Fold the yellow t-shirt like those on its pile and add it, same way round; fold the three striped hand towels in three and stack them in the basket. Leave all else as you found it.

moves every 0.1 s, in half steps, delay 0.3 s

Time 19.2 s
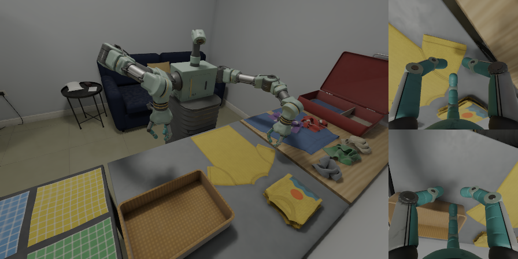C537 R472624396500600500596500528037t500471646i521512646m478513646e415552435 L632654431500600500595500531021t500523643i514492642m486492642e628590502

hold
hold
hold
hold
hold
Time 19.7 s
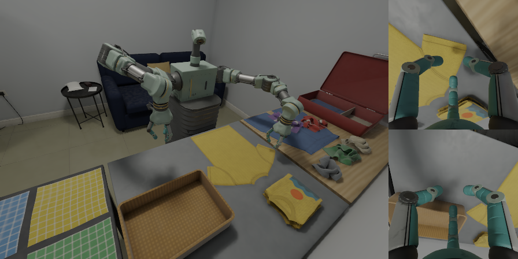C537 R472624395500600500596500528044t500470647i526515647m474515646e415552435 L632654431500600500595500531043t500529646i526485646m474486646e628590502

hold
R497496503499498499500
R495498503500496497500
R489500504500496494500
R483502504502494491500
R479504506502492489500
R475506504502490486500
R473510506502486483500
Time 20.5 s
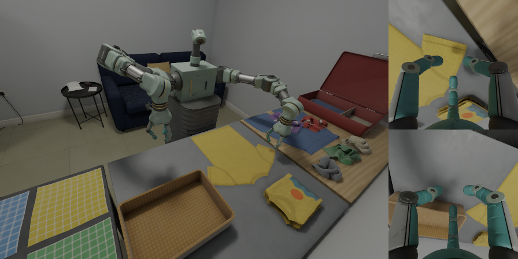C537 R472624395502600500595498530044t500470647i526515647m474515646e414553435 L632654431500600500595500531043t500529646i526485646m474486646e627590501

R472516507500484479500
R474520509500482476500
R477526511501480472500
R481532513501476469500
R488538513501474466500
